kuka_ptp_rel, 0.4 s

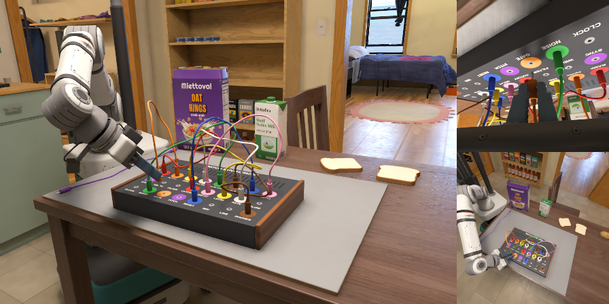R joints 26 50 62 40 84 -118, 701 -153 114, 10 67 -74, -99 15 0, 10. Torso joints 341. Base. Camera 1381 -498 392, -74 61 -30, 64 77 -3

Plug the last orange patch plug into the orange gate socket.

PTP_REL {A1 -0.50, A2 0.01, A3 0.78, A4 0.22, A5 -0.90, A6 -0.17}
GRIP(0.4)
